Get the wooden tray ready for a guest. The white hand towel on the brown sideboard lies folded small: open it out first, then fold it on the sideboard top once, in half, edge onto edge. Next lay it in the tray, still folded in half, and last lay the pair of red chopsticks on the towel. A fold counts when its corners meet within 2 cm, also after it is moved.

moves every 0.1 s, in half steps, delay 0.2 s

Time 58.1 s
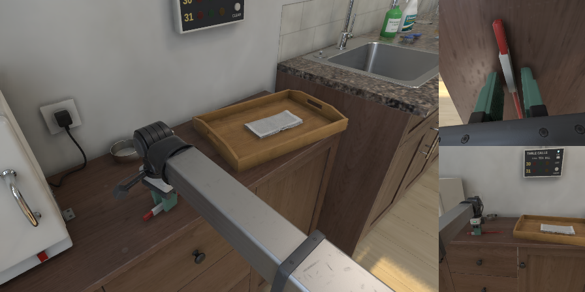C535 R462631376500600500422500562010e478584356

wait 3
R503472501
R503446503
R510420511502502499500
R519414523503502501500
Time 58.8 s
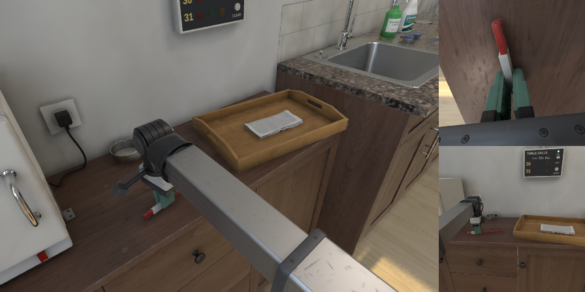C535 R462628376500600500422500562007e478583356

R538412548505504502500
R556424572508506506500
R571444590512508511500
R578466598517510513500
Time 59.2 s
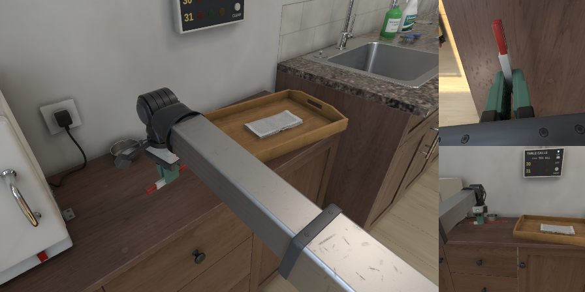C535 R468612382499600502423497564007e482568360

R581482601520512516500
R581492601521514518500
R582498603521514518500
R582500605523514518500
